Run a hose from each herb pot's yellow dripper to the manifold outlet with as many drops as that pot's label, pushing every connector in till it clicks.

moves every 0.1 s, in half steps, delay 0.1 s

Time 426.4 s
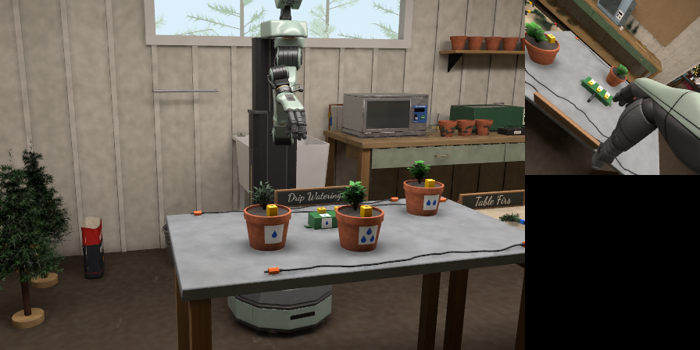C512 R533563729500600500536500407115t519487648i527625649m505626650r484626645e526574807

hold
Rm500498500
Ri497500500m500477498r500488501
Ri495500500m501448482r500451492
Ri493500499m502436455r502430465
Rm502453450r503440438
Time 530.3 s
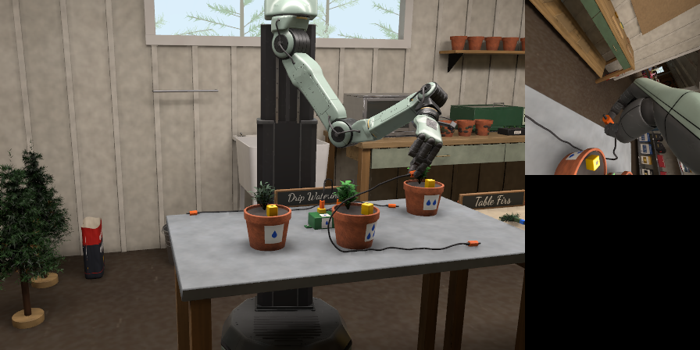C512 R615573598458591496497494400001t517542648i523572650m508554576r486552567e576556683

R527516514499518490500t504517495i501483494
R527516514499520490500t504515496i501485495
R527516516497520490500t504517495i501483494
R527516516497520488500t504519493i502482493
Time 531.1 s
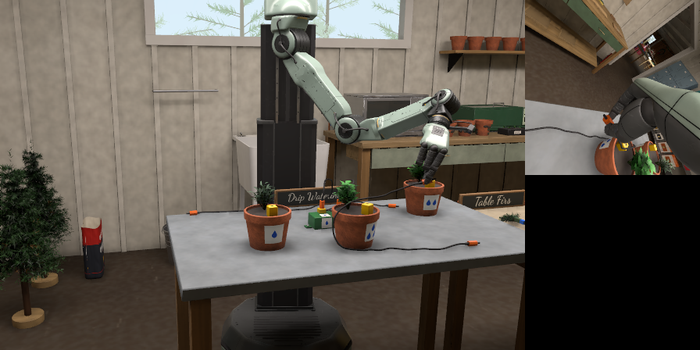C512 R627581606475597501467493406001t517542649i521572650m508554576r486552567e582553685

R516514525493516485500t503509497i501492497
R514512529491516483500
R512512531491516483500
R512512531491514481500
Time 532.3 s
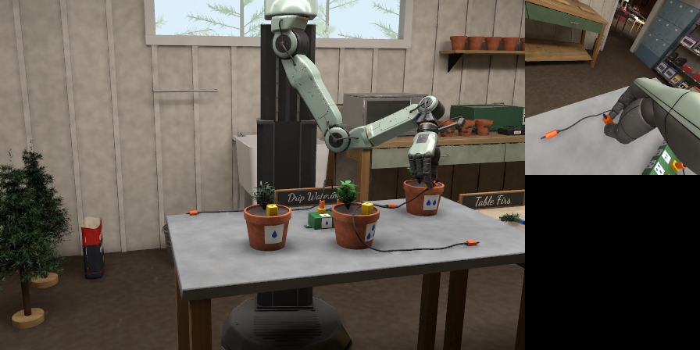C512 R636589625518598490435504424002t518541648i521572650m508554576r486552567e574564698

R506514533504512478500
R506514531505512480500
R504514530505512482500
R504514528505512482500
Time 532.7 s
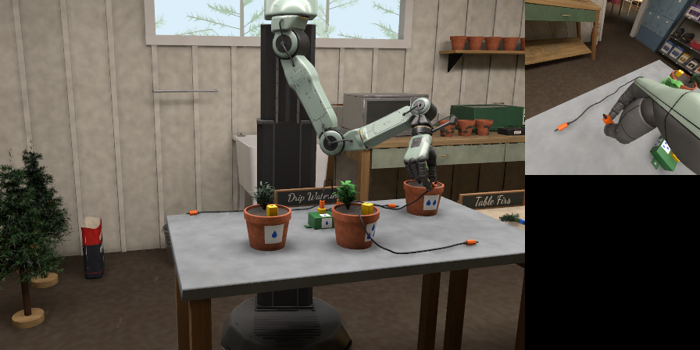C512 R638592633533594490430517431002t518541648i521572650m508554576r486552567e570567702

R502516528507512482500
R500518526509514485500
R500516526509514485500
R500518526509514485500
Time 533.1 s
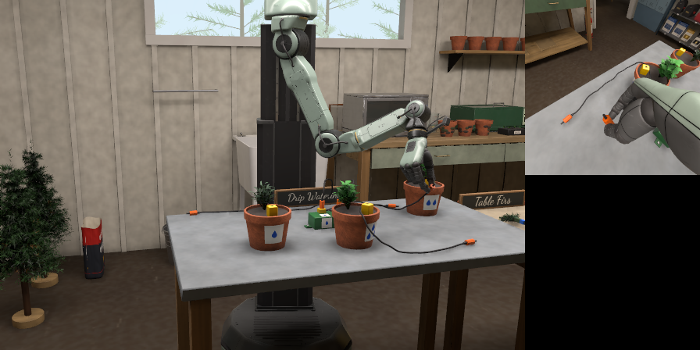C512 R639595639543590491426530439002t518541648i521572650m508554576r486552567e566569705

R500518526511514487500
R498518524511514487500
R498518524511514487500
R498520524513514487500
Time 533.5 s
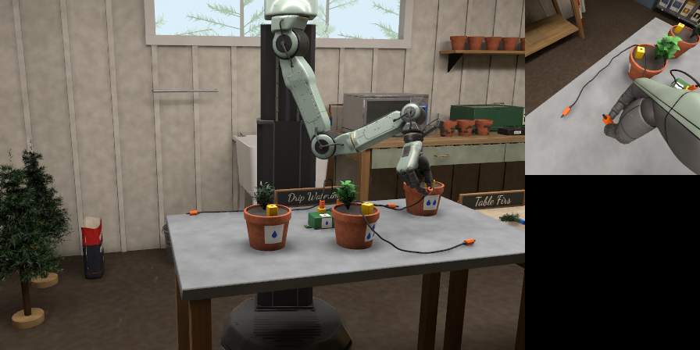C512 R640599644552585492424542450002t518541648i521572650m508554576r486552567e562571707

R496528530519516487500
R496534532523520488500
R496536524523518492500
R497538512520514498500
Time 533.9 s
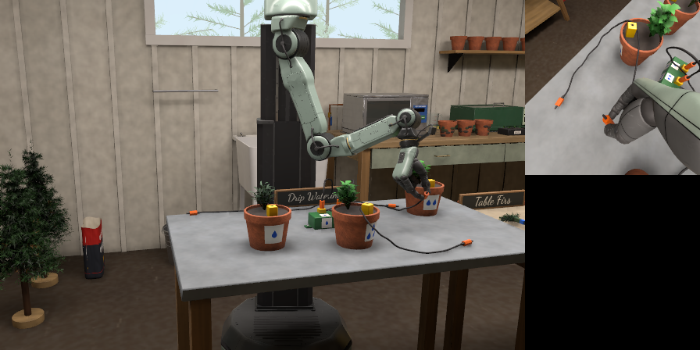C512 R639605651559581495423555467002t518541648i521572650m508554576r486552567e558573708

R496540500520510501500
R497540490520510505500
R497538484518510507500t503511497i502491497
R497536482518508507500
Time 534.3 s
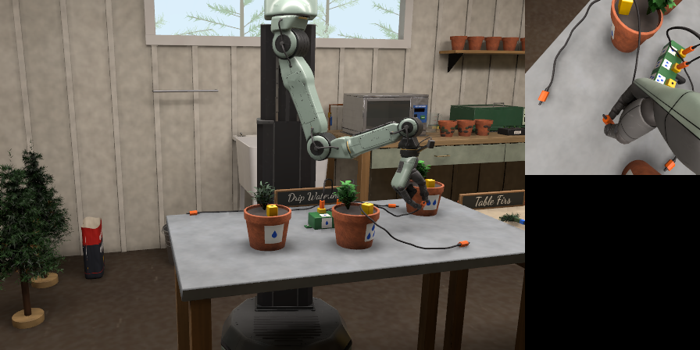C512 R639614652558581502420558483002t518541648i521572650m508554576r486552567e559572705

R497536482517508509500t503510498i501492498
R497536484517508511500t503512497i501490497
R499534484517508513500t503514496i501487496
R499530484517506513500t503516495i502485495
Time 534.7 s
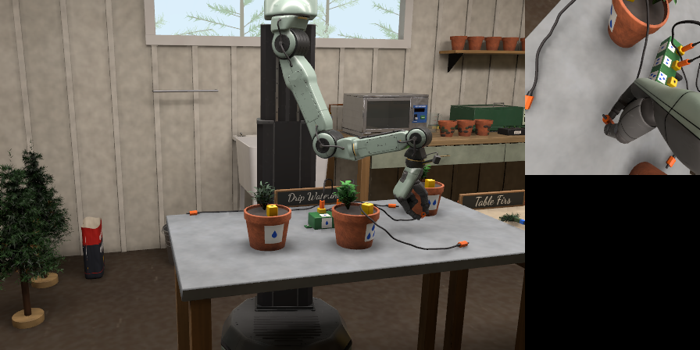C512 R638622648553584509416553496002t518542649i521572650m508554576r486552567e565568699

R499526486517504511500t504517494i503483494
R499522488517504513500t504519494i503482494
R501516490517504513500t504520493i503481493
R503512492515502513500
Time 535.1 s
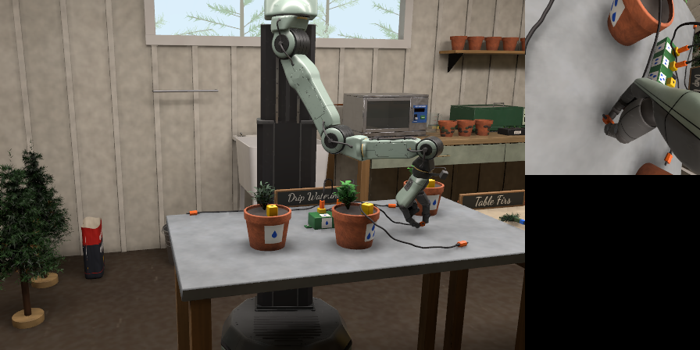C512 R637628646545587519411545506001t518542648i522572650m508554576r486552567e572562691

R502508494515502513500t503514496i502486496
R502504496513502513500t503512497i502488497
Rt503514496i502486496
R500500500502500502500t503512496i502488496
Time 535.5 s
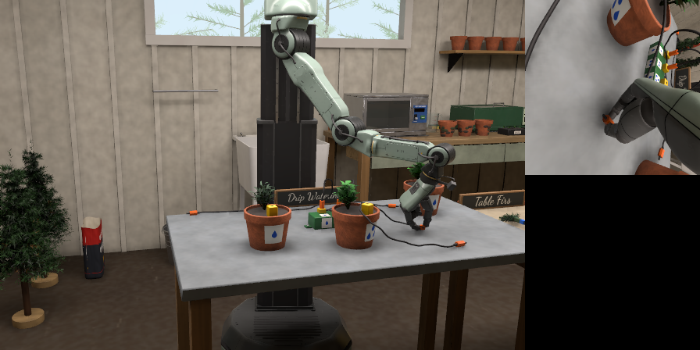C512 R638630645536589528407534512002t518542649i521572650m508554576r486552567e580554683

Rt503510497i501492497
hold
hold
hold
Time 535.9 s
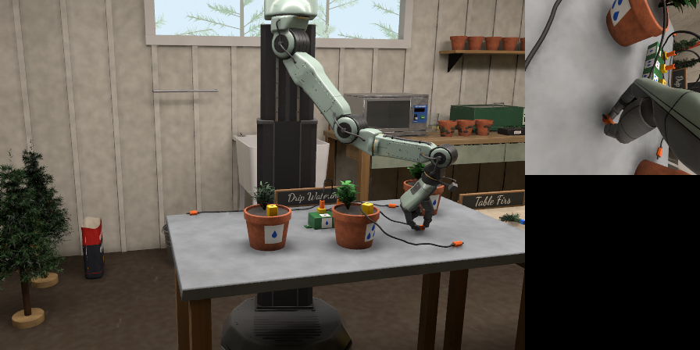C512 R638630645535589529406533512002t518541649i521572650m508554576r486552567e581553682

hold
hold
hold
hold
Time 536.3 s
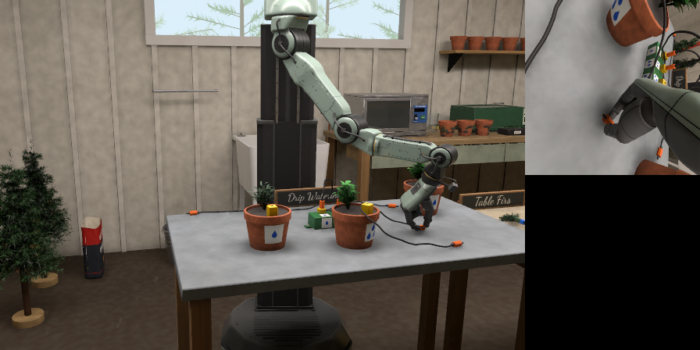C512 R638630645535589529406533512002t518541649i521572650m508554576r486552567e581553682

hold
hold
R500502500
Rt501507498i501493498
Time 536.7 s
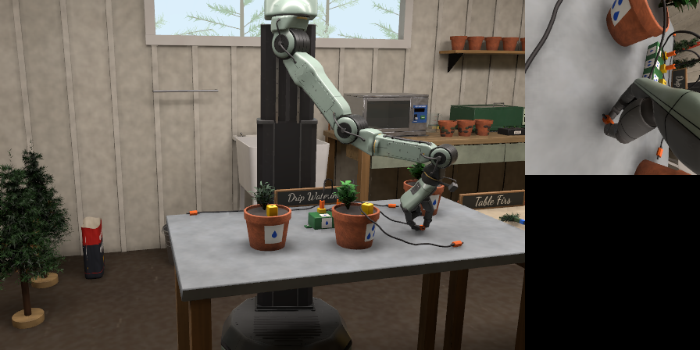C512 R638631645535589529407533512002t518541649i521572650m508554576r486552567e581553682

Rt500502499i500498499
R500498500t500499500i500501500
hold
R500496500t501500500i500501500
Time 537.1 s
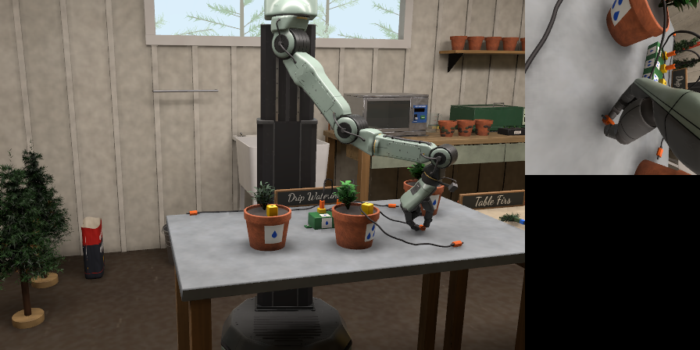C512 R638630645535589529407533512004t518540649i521573650m508554576r486552567e581553682

Rt501499500i500501500
Rt500496500i499504500m500500501r500499501
Rt501492500i499507500m500499506r500498505
Ri499505500m500499505r500497508
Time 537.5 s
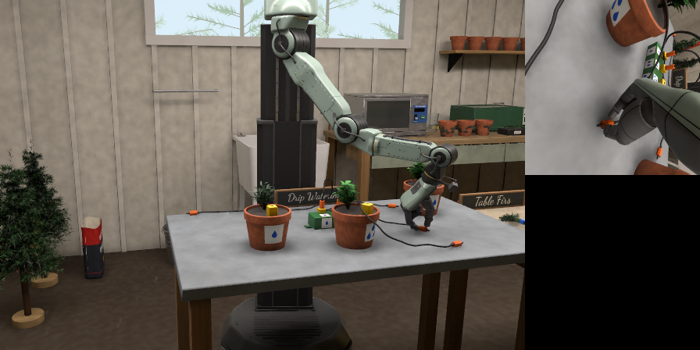C512 R638630645536589529407533512008t518537649i521576650m508554576r487551568e581553682

Rt501496500m500499509r500497508
R498492500r500499507e500492500
R498476500m500501505r500500505e500476500
R500460500m500500503r500500503e500462500
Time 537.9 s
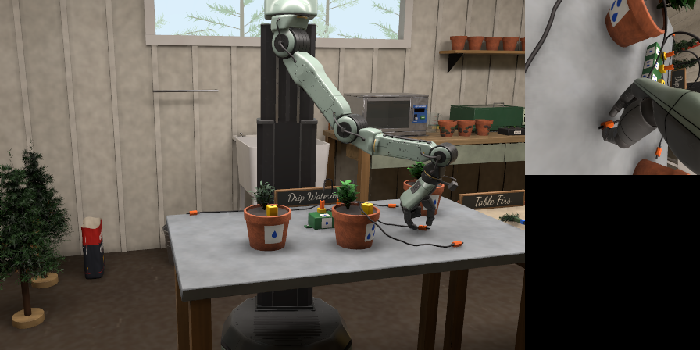C512 R638629645535589529406533512014t519532649i520580650m508552586r487548577e581552682

R500450500m500500503e500458502
R500448500e498460502
R500456500e500462500
R500462500e500462500
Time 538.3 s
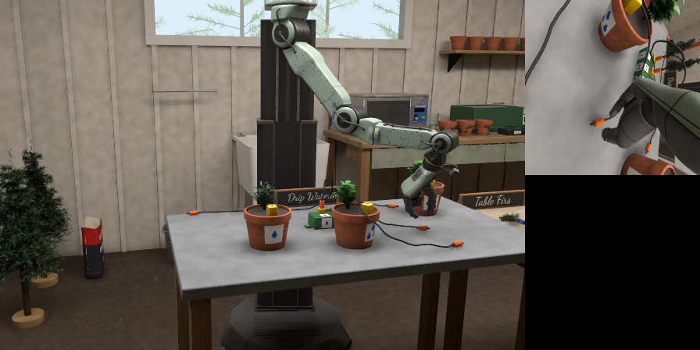C512 R638618644536589529407533512015t519532649i520580650m508552589r487548579e581544682

R500468500e500460500
R500482500e502466498
Re502484498
hold
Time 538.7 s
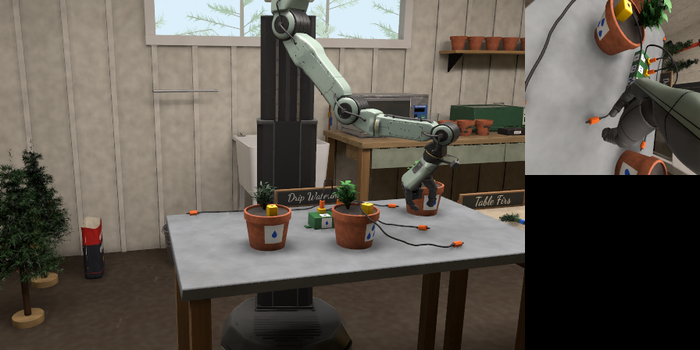C512 R638613645535589529407533512015t519532649i520580650m508552589r487548579e581536682

hold
hold
R506492498496500496500t501499500i500502500
R512484497495498492500t500495500i499505500
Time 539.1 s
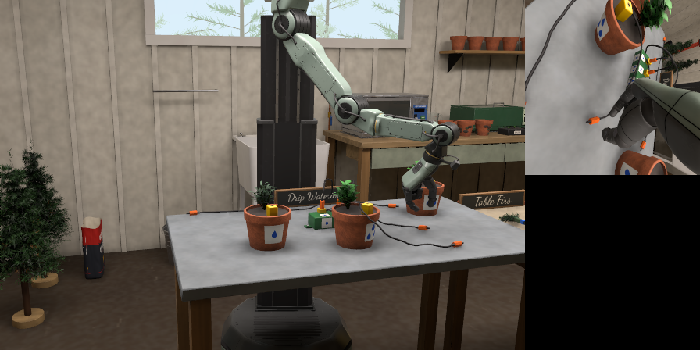C512 R638613644536589529407534512015t519532649i520580650m508552589r487548579e581536682

R518476497493492485500t500494500i499506500
R522470498493486481500
R520470500496478480500
R516476501500472480500
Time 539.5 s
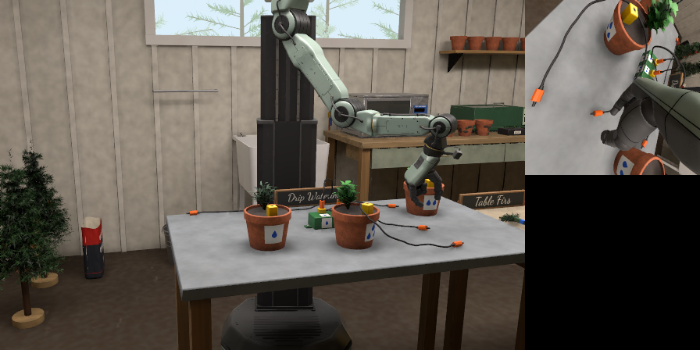C512 R642607644544586528411545503023t519526649i519586650m508552589r487548579e578539685

R512480501501470480500
R510480503501468482500
R506480504501466482500
R504480502503466482500
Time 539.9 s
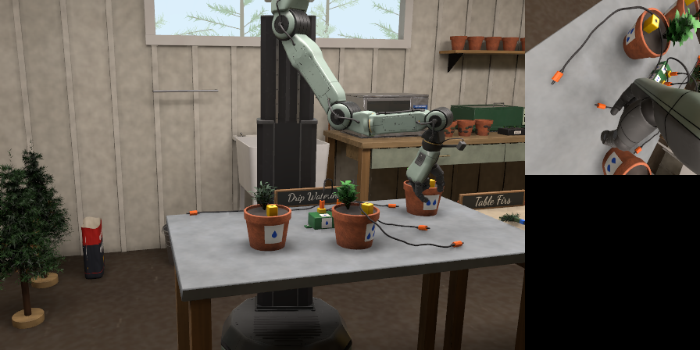C512 R645602645547579539420557483024t519526649i519586650m508552589r487548579e575541686

R500480502501466482500
R498480500501466482500
R496482500501466484500
R496480498499466484500
